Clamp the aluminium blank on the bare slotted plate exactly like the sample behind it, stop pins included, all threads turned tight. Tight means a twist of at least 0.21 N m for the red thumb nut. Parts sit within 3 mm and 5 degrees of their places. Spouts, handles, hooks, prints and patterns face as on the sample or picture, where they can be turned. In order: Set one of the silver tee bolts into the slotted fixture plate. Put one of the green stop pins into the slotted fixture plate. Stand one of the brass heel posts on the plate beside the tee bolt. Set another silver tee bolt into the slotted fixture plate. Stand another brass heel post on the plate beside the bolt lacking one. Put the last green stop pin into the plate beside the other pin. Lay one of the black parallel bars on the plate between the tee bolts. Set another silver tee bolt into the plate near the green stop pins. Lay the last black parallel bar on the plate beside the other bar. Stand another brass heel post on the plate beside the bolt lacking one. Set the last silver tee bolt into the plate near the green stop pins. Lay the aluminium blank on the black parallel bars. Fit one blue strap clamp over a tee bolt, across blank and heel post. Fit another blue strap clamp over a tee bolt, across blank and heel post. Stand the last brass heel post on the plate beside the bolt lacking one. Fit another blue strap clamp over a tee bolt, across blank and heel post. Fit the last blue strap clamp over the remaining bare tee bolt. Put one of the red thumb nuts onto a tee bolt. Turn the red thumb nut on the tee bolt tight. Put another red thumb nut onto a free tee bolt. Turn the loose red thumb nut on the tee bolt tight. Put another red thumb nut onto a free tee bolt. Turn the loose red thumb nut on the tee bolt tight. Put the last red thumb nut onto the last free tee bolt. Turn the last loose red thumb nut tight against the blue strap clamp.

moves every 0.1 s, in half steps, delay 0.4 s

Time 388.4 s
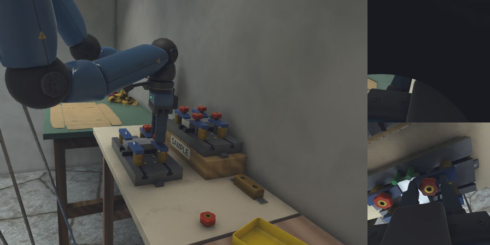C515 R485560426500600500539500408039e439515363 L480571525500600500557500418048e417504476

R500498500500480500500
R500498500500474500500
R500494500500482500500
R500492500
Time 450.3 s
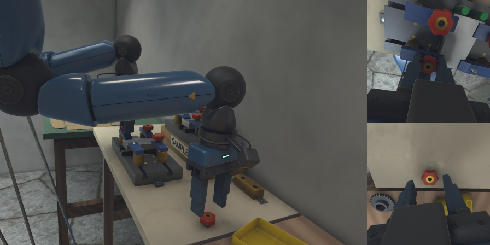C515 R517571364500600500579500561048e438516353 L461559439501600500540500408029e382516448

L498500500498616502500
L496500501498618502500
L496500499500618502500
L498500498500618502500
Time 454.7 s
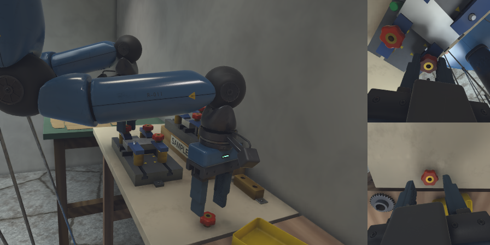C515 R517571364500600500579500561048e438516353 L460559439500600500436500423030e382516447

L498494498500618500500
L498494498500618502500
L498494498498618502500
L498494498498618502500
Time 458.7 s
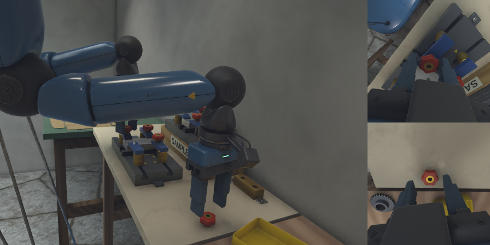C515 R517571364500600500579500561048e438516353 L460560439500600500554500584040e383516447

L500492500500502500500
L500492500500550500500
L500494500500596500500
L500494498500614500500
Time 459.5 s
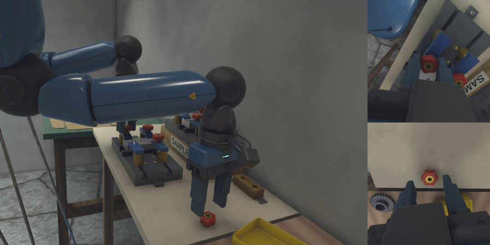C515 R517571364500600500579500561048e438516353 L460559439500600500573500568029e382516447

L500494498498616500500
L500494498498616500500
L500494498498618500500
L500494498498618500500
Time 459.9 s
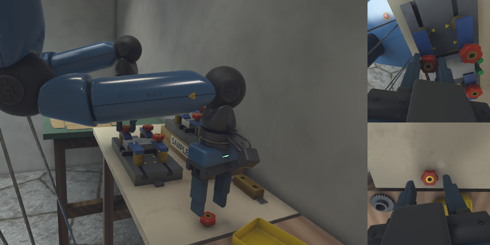C515 R517571364500600500579500561048e438516353 L460559439500600501600500497029e382516447

L498494498500618500500
L498494498500618500500
L498494498498618502500
L500494498498616502500
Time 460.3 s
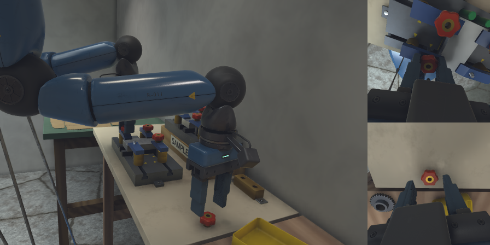C515 R517571364500600500579500561048e438516353 L460560439500600500551500414029e382516447

L498494498500618502500
L498494498500618502500
L498494498498618502500
L498494498498616502500
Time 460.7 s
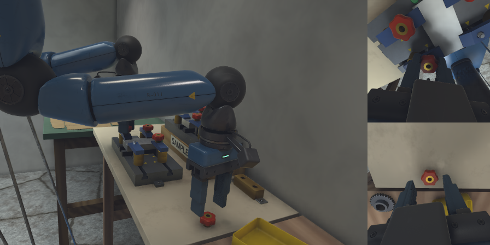C515 R517571364500600500579500561048e438516353 L461560439500600500464500407029e382516447

L498494498500616502500
L498494498500618502500
L498494498500618502500
L498494500500618500500
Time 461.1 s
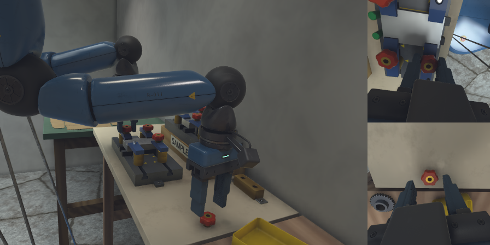C515 R517571364500600500579500561048e438516353 L461560439500600500405500470029e382516447

L498494500500610500500
L498494500500568502500
hold
hold
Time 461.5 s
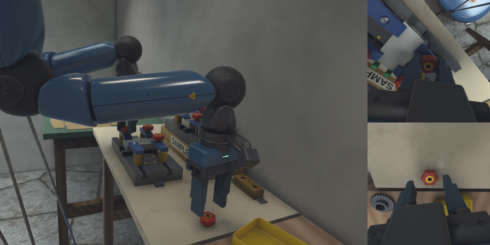C515 R517571364500600500579500561048e438516353 L461560439500600500417500555029e382516447

L498494500500500500500
hold
L498494498500508500500
L498494498502550502500
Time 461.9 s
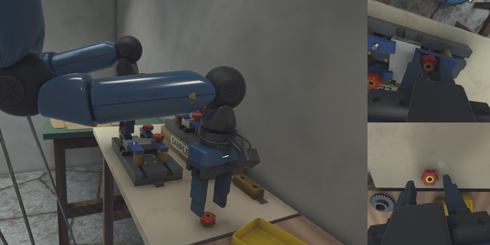C515 R517571364500600500579500561048e438516353 L461560439500600500446500584029e382516447

L498494500500586502510
L498494500500564502500
L498494500500516500500
L498494500500456500500
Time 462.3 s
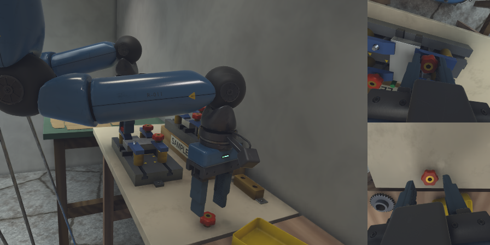C515 R517571364500600500579500561048e438516353 L461560439501600500448501586029e382516447

L498498500500406500500
L500502500502386500500
L500502500500384502500
L500502500500384500500
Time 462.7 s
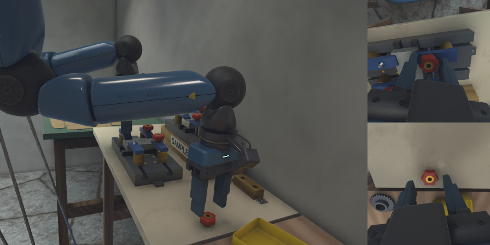C515 R517571364500600500579500561048e438516353 L460559439500600500481500598039e382516447

L500500500500382500500
L498500498500382500500
L498500500500382500500
L500500500500382500500
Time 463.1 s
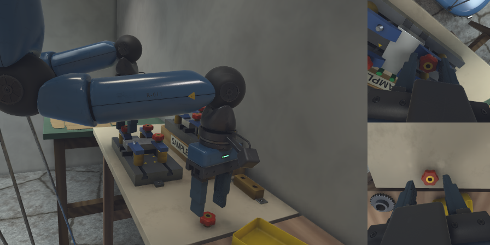C515 R517571364500600500579500561048e438516353 L460559439500600500414500551039e382516447

L500500500500382500500
L500502500500384500500
L500502500500384500500
L500500500500382500500
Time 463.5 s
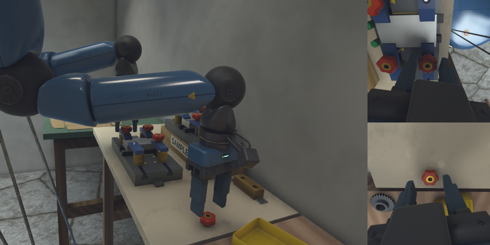C515 R517571364500600500579500561048e438516353 L460559439500600500407500464039e382516447

L500500500500382500500
L500500500500382500500
L500500500500382500500
L500500500500384500500
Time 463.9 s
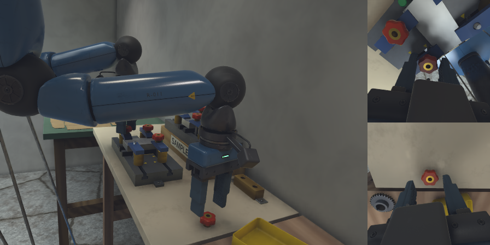C515 R517571364500600500579500561048e438516353 L460560439500600500470500405039e382516447

L500500500500392500461
L500500500500432500500
L498500500500472500500
L498500500500480500500
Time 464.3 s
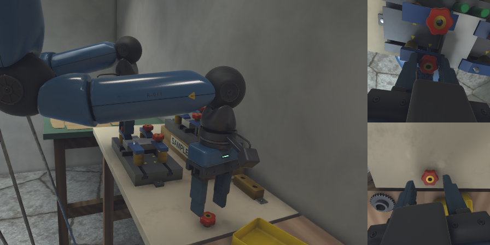C515 R517571364500600500579500561048e438516353 L460560439500600500556500417039e382516447

L500498500500474500500
L500496500500482500500
L500492498500502500500
L500492498500550500500
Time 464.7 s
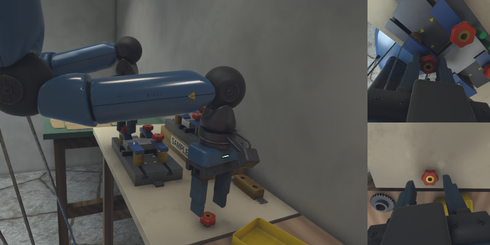C515 R517571364500600500579500561048e438516353 L460560439500600500586500449030e382516447

L500492498500596500500
L500492500500614500500
L500492500500616500500
L500492500500616500500
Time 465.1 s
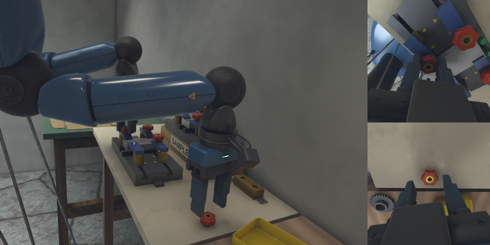C515 R517571364500600500579500561048e438516353 L460560439500600500588500452030e382516447

L500492500500618500500
L500492498500618500500
L500492498500618500500
L500492498500618500500
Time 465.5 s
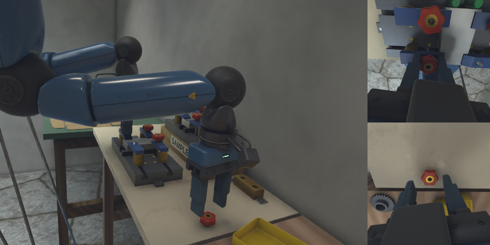C515 R517571364500600500579500561048e438516353 L460560439500600500532500405030e382516447

L500492498500618500500
L500492498500618502500
L500492498500618502500
L500492498500618500500
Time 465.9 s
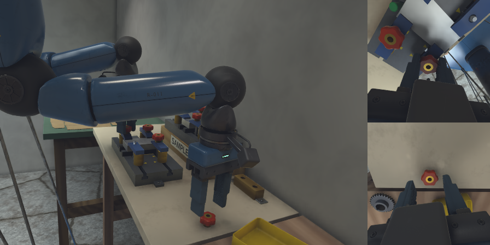C515 R517571364500600500579500561048e438516353 L460560439500600500437500422030e382516447

L500492498500618500500
L500492498500618502500
L500492498500618502500
L500492498498618500500
